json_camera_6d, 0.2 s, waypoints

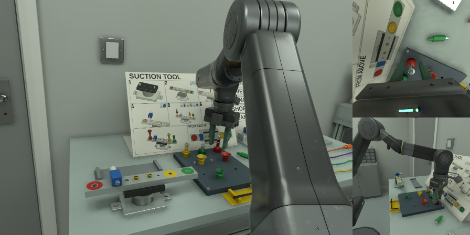R 148 91 828, -7 96 28, 80 23 -56, 42. Base. Camera 364, 7 -95 -29
{"arm": {"position": [0.148, 0.091, 0.828], "rotation": [0.600, -0.186, 0.778, 0.797, 0.226, -0.560], "gripper": 0.042}, "base": [0.000, 0.000, 0.000]}

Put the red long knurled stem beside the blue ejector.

{"arm": {"position": [0.147, 0.107, 0.832], "rotation": [0.592, -0.192, 0.783, 0.803, 0.226, -0.552], "gripper": 0.042}, "base": [0.000, 0.000, 0.001]}
